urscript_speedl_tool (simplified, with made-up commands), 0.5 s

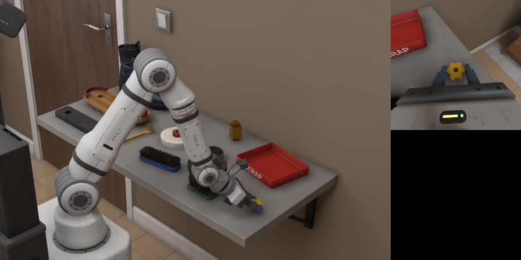R 197 1141 1598, 71 67 23, 31 0 -95, 43. Base. Camera 1169, 0 48 88, 100 -1 0

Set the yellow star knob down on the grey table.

speedl(in_tool([-0.010, 0.000, 0.009, 0.00, 0.00, 0.00]), a=5)
rq_move(176)
set_base([0.000, 0.000, 0.000])
